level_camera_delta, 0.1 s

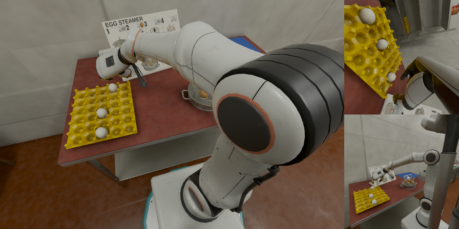R -255 445 555, -11 77 62, -98 3 -21, 33, tips 21 29 177, 22 104 178, 9 62 105, -14 57 94, -31 56 85. Base. Camera 566, 0 80 60, 100 0 0

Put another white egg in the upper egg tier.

R454514505504496502499t500500500i500500500m500500500r500499500l500500500 B500500500
